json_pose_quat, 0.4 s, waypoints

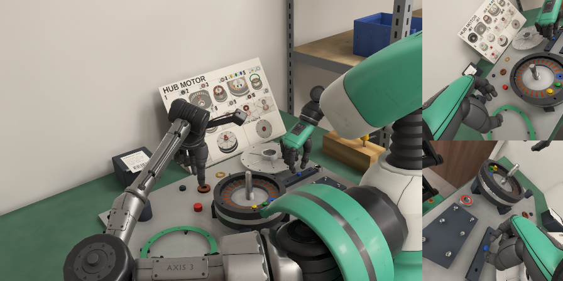R 525 -222 54, -1 -1 -100, 1 100 -1, 10, tips 15 29 124, 15 65 126, 6 44 74, -10 40 66, -21 39 59. L 469 147 215, -1 1 -100, -91 41 1, 36, tips 15 -21 124, 24 -73 125, 6 -72 125, -10 -40 66, -21 -39 60. Base. Camera -269 554 742, 76 -46 -46, -56 -83 -9
{"right": {"position": [0.525, -0.222, 0.054], "rotation": [0.004, -0.003, -1.000, 0.006], "gripper": 0.010, "thumb": [0.015, 0.029, 0.124], "index": [0.015, 0.065, 0.126], "middle": [0.006, 0.044, 0.074], "ring": [-0.010, 0.040, 0.066], "little": [-0.021, 0.039, 0.059]}, "left": {"position": [0.469, 0.147, 0.215], "rotation": [0.003, 0.542, -0.840, -0.006], "gripper": 0.036, "thumb": [0.015, -0.021, 0.124], "index": [0.024, -0.073, 0.125], "middle": [0.006, -0.072, 0.125], "ring": [-0.010, -0.040, 0.066], "little": [-0.021, -0.039, 0.060]}, "base": [0.000, 0.000, 0.000]}

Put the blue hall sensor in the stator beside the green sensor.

{"right": {"position": [0.525, -0.222, 0.038], "rotation": [0.000, -0.003, -1.000, -0.001], "index": [0.015, 0.066, 0.126], "middle": [0.006, 0.043, 0.073], "ring": [-0.010, 0.040, 0.065]}, "left": {"position": [0.469, 0.146, 0.215], "middle": [0.006, -0.072, 0.126]}}
